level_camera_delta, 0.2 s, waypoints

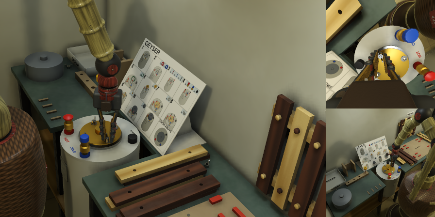R -130 919 1252, 0 100 -1, -100 0 5, 15. Base. Camera 986, 4 54 84, 100 -7 0

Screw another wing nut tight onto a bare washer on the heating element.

R500499500500500500510 B500500500
